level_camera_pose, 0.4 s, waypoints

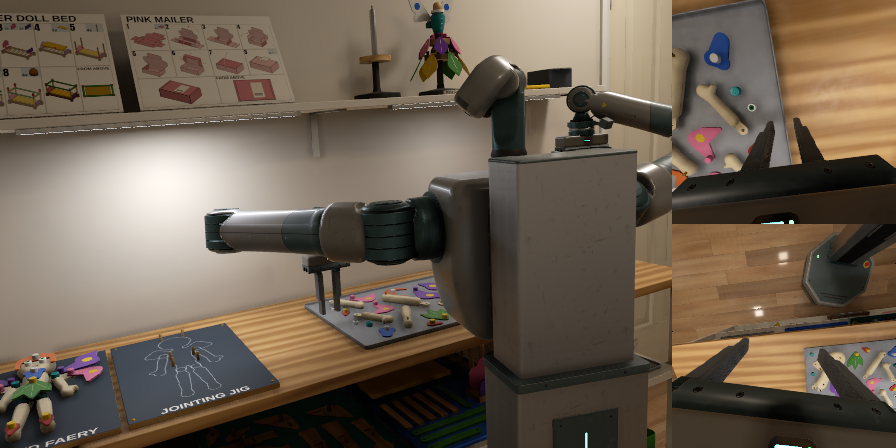R 648 245 1493, 0 100 0, -98 0 -19, 128. L -57 521 1531, 0 100 0, -90 0 -43, 36. Base. Camera 1356, -1 18 98, 100 8 0
R662561623500600500402500481128 L486630633500600500410500457036 B500500500

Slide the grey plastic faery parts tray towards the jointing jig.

L486632633500600500410500457036
